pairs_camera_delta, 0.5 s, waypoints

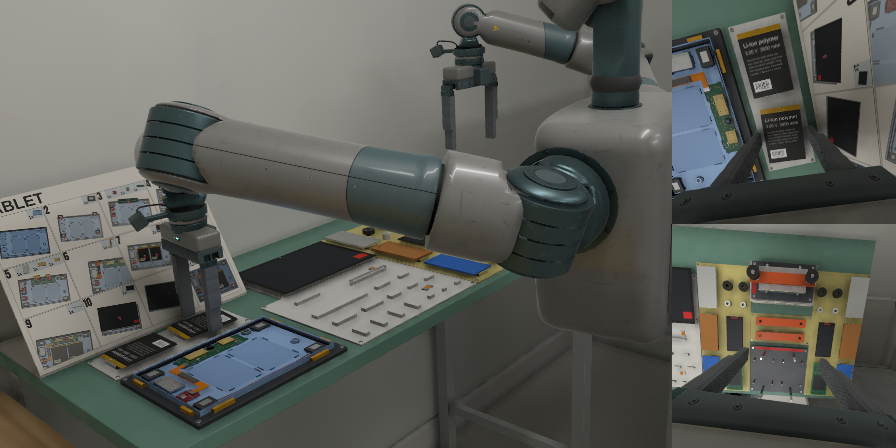R 307 -195 1733, 8 95 29, 76 -25 60, 128. L -237 163 1343, 8 95 29, -64 -18 74, 82. Base. Camera 548, -8 -95 -29

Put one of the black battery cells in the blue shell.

R: position x=+0 y=+0 z=+0 rotation rx=+0.0 ry=+0.0 rz=+0.0 | L: position x=+0 y=+2 z=+1 rotation rx=+0.0 ry=+0.0 rz=+0.0 grip=-24 | base forward=+0 left=+0 turn_left=+0.0
